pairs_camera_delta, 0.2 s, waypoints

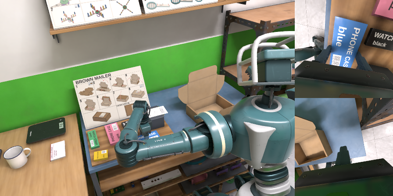R 602 -85 1299, -12 70 71, 96 -12 27, 0. L -14 217 1177, 9 84 54, -34 -49 81, 74. Base. Camera 1630, -8 -83 -54

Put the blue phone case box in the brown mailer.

R: rotation rx=+0.1 ry=-0.1 rz=+0.0 | L: position x=+0 y=+0 z=+0 rotation rx=+0.1 ry=+0.0 rz=+0.0 grip=-5 | base forward=+0 left=+0 turn_left=+0.0
